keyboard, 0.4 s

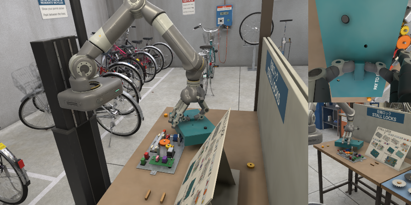R 133 507 972, -8 100 -2, -98 -8 -19, 17, tips 0 -21 157, 30 98 176, 0 19 159, -30 98 176. Base. Camera 599, -4 38 93, 99 10 0

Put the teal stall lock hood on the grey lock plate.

> a1 r3 l2 x15
